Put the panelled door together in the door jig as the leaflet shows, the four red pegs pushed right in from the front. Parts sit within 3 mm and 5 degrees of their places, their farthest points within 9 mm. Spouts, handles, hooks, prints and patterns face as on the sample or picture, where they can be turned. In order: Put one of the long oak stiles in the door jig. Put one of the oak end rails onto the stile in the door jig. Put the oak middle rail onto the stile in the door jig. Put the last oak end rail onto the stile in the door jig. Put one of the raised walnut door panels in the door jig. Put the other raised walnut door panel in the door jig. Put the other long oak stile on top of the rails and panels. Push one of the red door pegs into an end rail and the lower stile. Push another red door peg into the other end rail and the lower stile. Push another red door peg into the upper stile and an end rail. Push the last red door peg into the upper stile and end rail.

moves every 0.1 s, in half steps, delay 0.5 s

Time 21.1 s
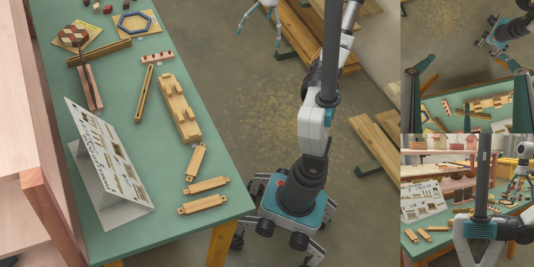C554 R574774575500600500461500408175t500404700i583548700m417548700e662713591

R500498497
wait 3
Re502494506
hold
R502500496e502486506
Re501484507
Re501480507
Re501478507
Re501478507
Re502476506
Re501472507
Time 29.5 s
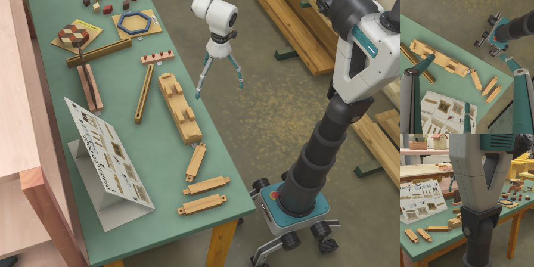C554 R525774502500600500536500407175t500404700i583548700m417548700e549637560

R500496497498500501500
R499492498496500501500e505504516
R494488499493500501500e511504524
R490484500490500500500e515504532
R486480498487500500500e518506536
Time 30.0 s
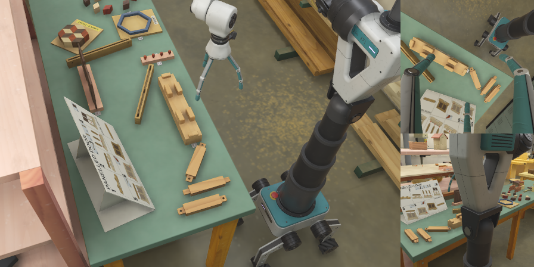C554 R524774501500600500537500407175t500404700i583548700m417548700e548637559

R480476498483500501500e522506544
R475472497480500503500e527508550
R468468498475498504500e532510556
R463462498472498507500e537512560
R454458500470498511500e539516566
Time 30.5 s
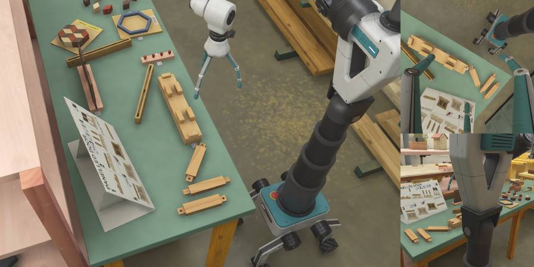C554 R523772501500600495537496407175t500404700i583548700m417548700e550637561

R447454504468500515500e543522571
R439450507466500519500e545528574
R431446513465502520500e548534574
R424444519464502526500e549540576
R418444529465504530500e551548577
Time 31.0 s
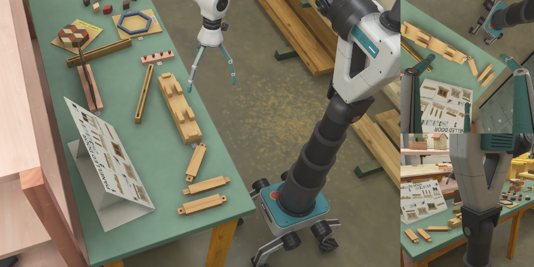C554 R516766499498598478538481410175t500404700i583548700m417548700e556637570

R413444538466506534500e551556577
R409448549468508538500e548564574
R407456560472510539500e546572571
R406466571477512541500e540582568
R407478579481514540500e537588563
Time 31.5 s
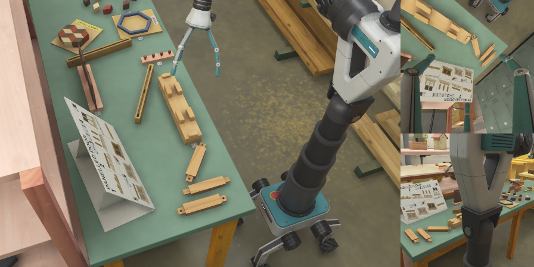C554 R500754501484588454541464416175t500404700i583548700m417548700e565642585

R411494585485516540500e530594555
R418514587491516537500e526600549
R424534585498518532500e518604542
R432552579502518529500e506606531
R438570569509516524500e501608524
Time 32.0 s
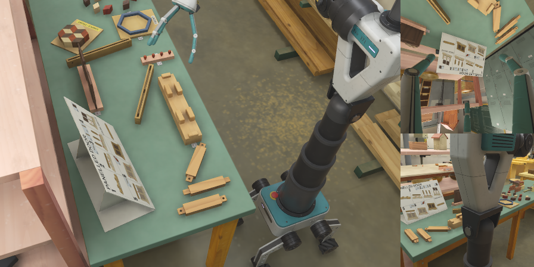C554 R477743512459568439547459422175t500404700i583548700m417548700e576654599

R443586557515514519500e491608515
R445596543520512515500e481606505
R444600529526510510500e468602492
R445602518532508505500e460600485
R445598510541504501500e452594474
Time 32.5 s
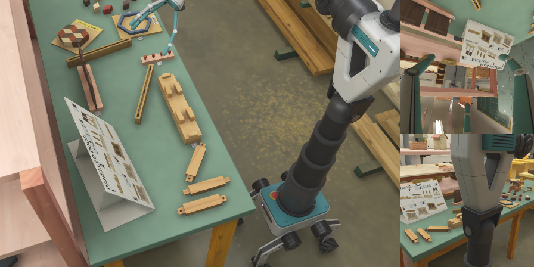C554 R458748531437552442547466419175t500404700i583548700m417548700e580674609

R448592508546500497500e444586465
R454584506551494490500e439570459
R462580507554490485500
R475570510555484480500
R489562511555478477500
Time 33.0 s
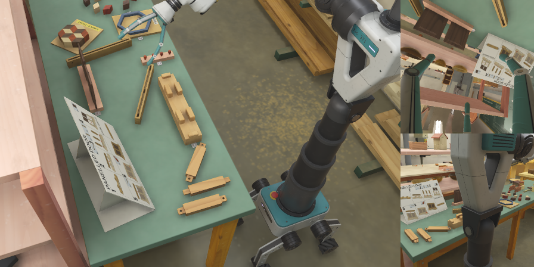C554 R445770541429555456543484411175t500404700i583548700m417548700e576696610

R500554513552472472500
R509546511548468470500
R517536509544464468500e449508454
R523526507539460469500e450502456
R528518506534460468500e454498457
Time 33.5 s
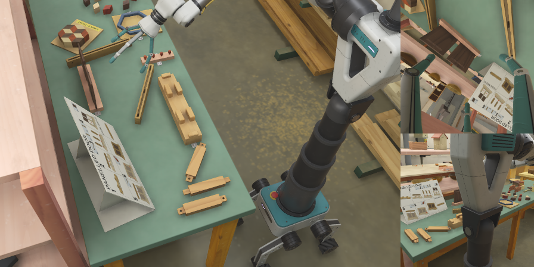C554 R436790545437574475550513414175t500404700i583548700m417548700e564711601

R531510504529460469500e459494461
R531502501525460470500e459494461
R532494498521460471500e463492463
R530490497516462472500e466492463
R529486495513464474500e468490466
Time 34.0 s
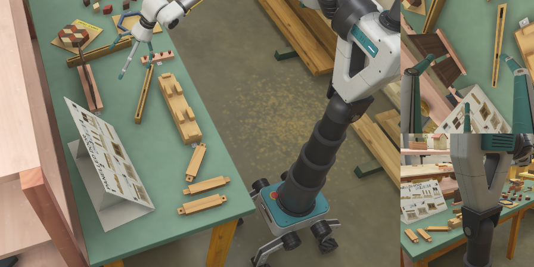C554 R440800548460591490574525437175t500404700i583548700m417548700e553714592

R526484495510468477500e474490470
R525482493507472479500e476492473
R521482494505476483500e479490476
R519484495504480486500
R516486495504484489500
